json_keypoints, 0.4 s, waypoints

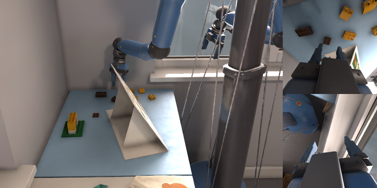R 261 -174 993, 24 5 -97, 97 -7 23, 94. L 464 293 834, -9 14 -99, -79 -61 -1, 48. Base. Camera -887 974 1570, 75 -46 -47, -53 -85 -1
{"right": {"points": [232.6, -180.2, 1109.4, 205.9, -169.5, 979.7, 316.5, -177.7, 1006.4]}, "left": {"points": [475.3, 275.5, 951.9, 437.4, 271.8, 833.1, 491.1, 313.3, 834.1]}, "base": [0.0, 0.0, 0.000]}

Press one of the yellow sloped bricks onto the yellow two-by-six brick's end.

{"right": {"points": [232.0, -179.9, 1109.5, 205.4, -169.2, 979.8, 315.9, -177.4, 1006.6]}, "left": {"points": [439.7, 183.8, 932.5, 451.7, 153.6, 812.1, 482.6, 213.7, 819.3]}, "base": [-0.1, 0.1, 0.000]}
